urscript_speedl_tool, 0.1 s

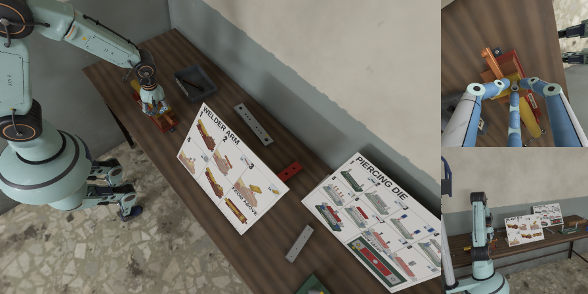R -227 825 623, 0 100 0, -97 0 23, 21, tips 0 -18 147, 16 10 146, -16 9 147. Base. Camera 930, 5 88 48, 100 -6 0

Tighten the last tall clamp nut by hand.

speedl(in_tool([0.000, 0.000, 0.000, 0.00, 0.00, 0.00]), a=5)
rq_move(236)
set_thumb([0.000, 0.000, 0.000])
set_index([0.000, 0.000, 0.000])
set_middle([0.000, 0.000, 0.000])
set_base([0.000, 0.000, 0.00])
